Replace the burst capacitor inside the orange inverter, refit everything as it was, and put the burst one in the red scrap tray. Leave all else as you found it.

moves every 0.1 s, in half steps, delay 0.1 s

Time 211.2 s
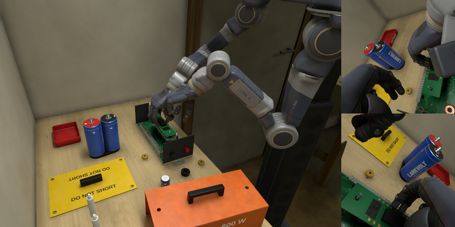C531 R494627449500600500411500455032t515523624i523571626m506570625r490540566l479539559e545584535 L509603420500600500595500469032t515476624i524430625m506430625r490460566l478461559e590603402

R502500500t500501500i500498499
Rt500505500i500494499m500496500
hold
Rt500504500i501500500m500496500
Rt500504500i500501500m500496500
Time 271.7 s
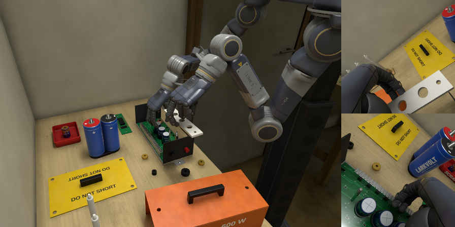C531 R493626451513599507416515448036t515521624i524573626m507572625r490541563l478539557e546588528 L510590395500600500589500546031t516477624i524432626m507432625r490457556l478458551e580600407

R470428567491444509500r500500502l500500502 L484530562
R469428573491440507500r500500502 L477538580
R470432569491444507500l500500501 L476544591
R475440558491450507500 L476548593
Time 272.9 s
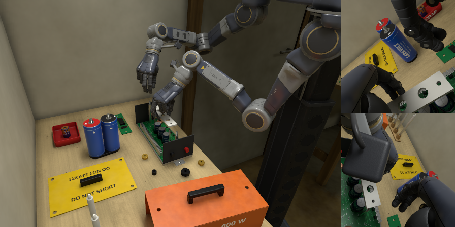C531 R481601475500600500469500405036t515521624i524573626m507572625r490541566l478539560e543572548 L494619449500600499589500546031t515477624i524432626m507432625r490457556l478458551e577597418

L500522504
hold
L502500496
L502498496500502500500
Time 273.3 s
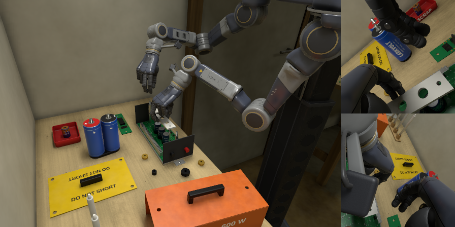C531 R482601475500600500469500405036t515521624i524573626m507572625r490541566l478539560e543572548 L494622450500600500589500546031t515477624i524432626m507432625r490457556l478458551e578598418

hold
hold
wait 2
R504500496
hold
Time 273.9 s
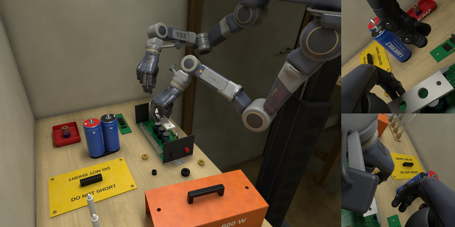C531 R482602475500600500469500405036t515521624i524573626m507572625r490541566l478539560e543573548 L494622450500600500589500545031t515477624i524432626m507432625r490457556l478458551e578598417

hold
hold
L502500496504498504500
L501500492507498507500
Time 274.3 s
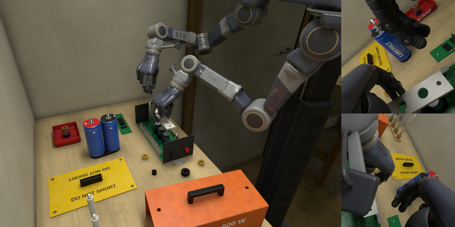C531 R482602475500600500469500405036t515521624i524573626m507572625r490541566l478539560e543573548 L494622449499600501589500545031t515477624i524432626m507432625r490457556l478458551e578598417

L503504492505498506500
L504508496
L502508500
L502508500500500502500
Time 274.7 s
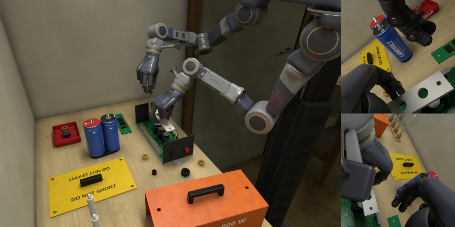C531 R482602474500600500469500405036t515521624i524573626m507572625r490541566l478539560e543573548 L494624449497600503589501546031t515477624i524432626m507432625r490457556l478458551e580599415

hold
L502502498
hold
hold
L504504498
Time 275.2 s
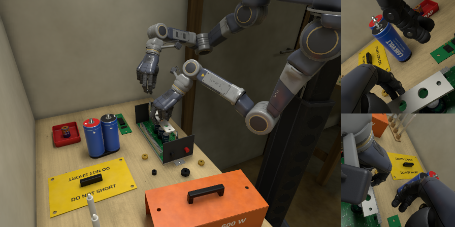C531 R482602475500600500469500405036t515521624i524573626m507572625r490541566l478539560e543573548 L494625449496600503589502546031t515477624i524432626m507432625r490457556l478458551e580599415

L504508498
L502510500
L502510500502502498500
L502506498
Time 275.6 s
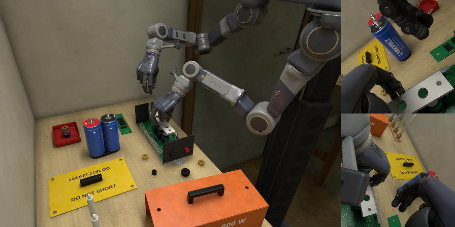C531 R482602475500600500469500405036t515521624i524573626m507572625r490541566l478539560e543573548 L494627449496600503589502546031t515477624i524432626m507432625r490457556l478458551e581599415

L502504496500500500500
hold
L504500498
L504502500
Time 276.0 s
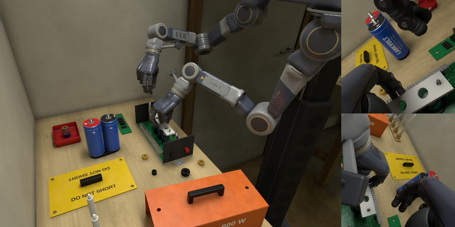C531 R482602475500600500469500405036t515521624i524573626m507572625r490541566l478539560e543573548 L494628449497600503589501546031t515477624i524432626m507432625r490457556l478458551e581599414

R502498498 L504504502
L502504502
L500502500
L500506498
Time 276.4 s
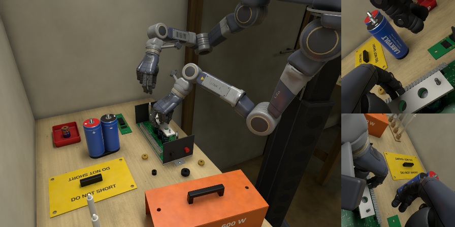C531 R482602474500600500469500405036t515521624i524573626m507572625r490541566l478539560e543573548 L494629449497600503589501546031t515477624i524432626m507432625r490457556l478458551e581599414

L502512498
L502514498
L502514498
L504514498
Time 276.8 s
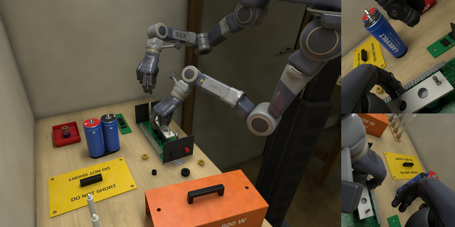C531 R482602474500600500469500405036t515521624i524573626m507572625r490541566l478539560e543573548 L494632449497600503589501546031t515477624i524432626m507432625r490457556l478458551e581600414

L504512498
L502506498
hold
hold
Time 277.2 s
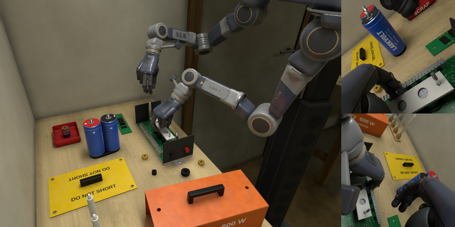C531 R482602474500600500469500405036t515521624i524573626m507572625r490541566l478539560e543573548 L494633449497600503589501546031t515477624i524432626m507432625r490457556l478458551e582600413

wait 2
Rt501502500i500497500m500499500 Lt501487497i500507498m499506498
Rt501507499i499495499m499497499r500500499l501500499 Lt499500500i500501500m500501500
Rt500502500i500498500m500499500r500499500l501500500 Lt500501500i500498500m500499500
Rt500506499i500496499m500497499r500500499l500500499 Lt500502500i499497500m500497500
Rt499500500i500499500m500500501r500500501l500500501 Lt500503500i500496500m500496500
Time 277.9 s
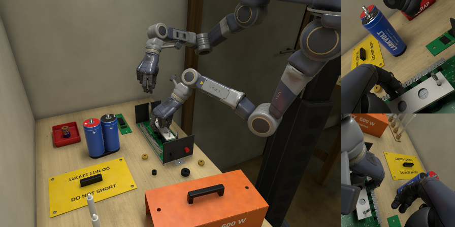C531 R482602474500600500469500405029t515526624i523569625m506570625r490540565l479539559e543573548 L494633449497600503589501546034t515479624i524431626m507431625r490457556l478458551e582600413

Rt500506499i500496499m500497499r500500499l500500499 Lt500503500i500494500m500496500r500501502l500501501
Rt500497501i500502501m500500501r500500501l500500501 Lt500501500i500496500r500501504l501502505
Li500499499l500501503
R505504506500504500500 L504486498t500499500r500501506l501502503
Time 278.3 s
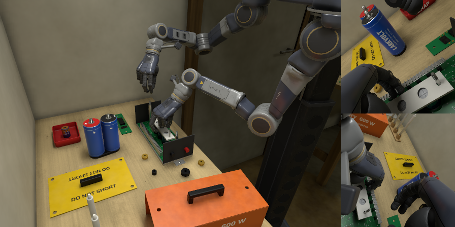C531 R482602474500600500469500405026t515527624i524568625m506569625r490540566l479539560e543573548 L494634449497600503589501546042t515482624i524425626m507426625r490458559l478460554e582600413

R508512519500512500500i500501500e523506512 L504464498r500501505l501502503
R511522535500520500500 L501446486500506500500r500501505
R512532547500526500500 L496440460498518500500r500500502
R513536553500530500500 L494450430498532500500r500500501l500500501
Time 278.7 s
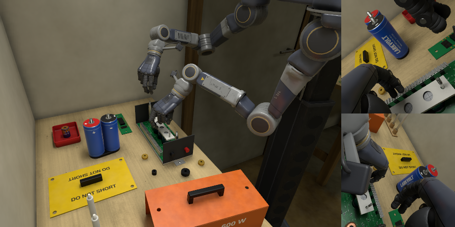C531 R483606480500600500458500409030t515525625i524570626m506570626r490540566l478539560e552576550 L493625447497600503591501542041t515481624i524426625m507426625r490460565l479462557e581600413

R515538557500534500500 L493468404498542498500r500500501l500500501
R515542557502532500500 L492480392498548498500l500500501
R513546553502530500500 L490484390498550500500l500499501
R510552547500528500500e559526489 L490488392498550500500
